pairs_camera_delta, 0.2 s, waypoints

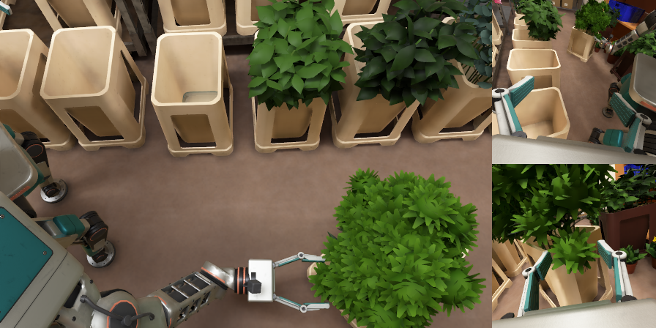R 183 289 840, 100 2 0, -2 92 -39, 93. L -650 -335 877, 85 47 23, -37 86 -36, 144. Camera 1237, -3 -40 -92

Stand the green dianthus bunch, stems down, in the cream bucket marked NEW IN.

R: position x=-3 y=+1 z=+7 rotation rx=-0.2 ry=-0.5 rz=-1.1 grip=-16 | L: position x=+0 y=+0 z=+0
